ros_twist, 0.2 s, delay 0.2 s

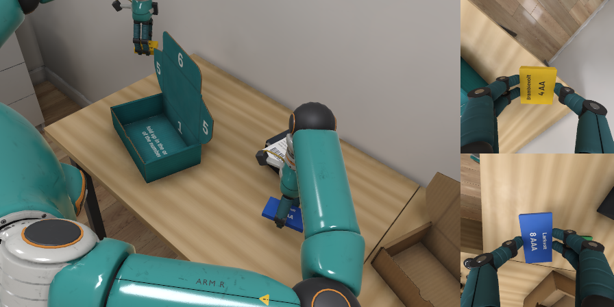R 497 -258 124, 0 0 -100, 90 43 0, 43, tips 0 -30 145, 12 30 146, -12 30 147. L 578 431 127, 1 0 -100, 68 73 1, 49, tips 0 33 145, 12 -33 146, -12 -32 146. Base. Camera 68 -528 768, 48 51 -71, 78 -62 8

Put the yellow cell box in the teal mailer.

right_twist: {linear: {x: -0.064, y: 0.126, z: -0.001}, angular: {x: 0.02, y: 0.00, z: 0.53}}
right_gripper: {position: 0.028}
right_thumb: {thumb_x: 0.000, thumb_y: 0.000, thumb_z: 0.000}
right_index: {index_x: 0.000, index_y: 0.000, index_z: 0.000}
right_middle: {middle_x: 0.000, middle_y: 0.000, middle_z: 0.000}
left_twist: {linear: {x: -0.227, y: -0.100, z: -0.002}, angular: {x: 0.01, y: -0.01, z: 0.69}}
left_gripper: {position: 0.034}
left_thumb: {thumb_x: 0.000, thumb_y: 0.000, thumb_z: 0.000}
left_index: {index_x: 0.000, index_y: 0.000, index_z: 0.000}
left_middle: {middle_x: 0.000, middle_y: 0.000, middle_z: 0.000}
cmd_vel: {linear: {x: 0.000, y: 0.000}, angular: {z: 0.00}}
